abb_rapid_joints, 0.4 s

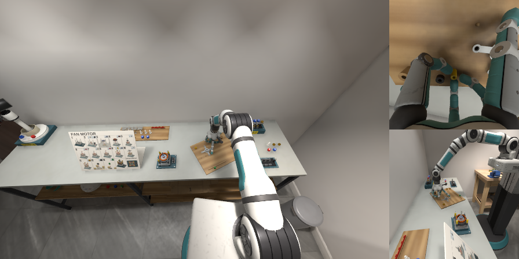R joints -11 73 66 0 41 -61, 695 130 869, 0 0 -100, 31 95 0, 21, tips 0 -19 132, 110 -36 132, 11 15 133, -11 15 133, -108 -35 133. Torso joints 866. Base. Camera 21 197 1808, 64 8 -76, 12 -99 0
MoveAbsJ [-11.4,72.9,65.7,0.2,41.3,-60.9], vmax, fine, tool0;
g_MoveTo 21.1;
Set_thumb [0.0,-18.5,132.4];
Set_index [109.9,-35.6,132.0];
Set_middle [11.1,15.3,132.9];
Set_ring [-10.6,14.8,132.8];
Set_little [-108.4,-35.3,133.2];
Set_torso [865.9];
Set_base [0.0,0.0,0.0];

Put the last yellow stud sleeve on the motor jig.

MoveAbsJ [-11.4,73.0,65.5,0.2,41.3,-60.9], vmax, fine, tool0;
g_MoveTo 5.9;
Set_thumb [0.0,-10.3,133.0];
Set_index [113.4,-36.6,128.4];
Set_middle [6.1,8.5,133.0];
Set_ring [-5.6,8.0,132.9];
Set_little [-112.3,-36.4,129.3];
Set_base [0.1,0.2,0.0];
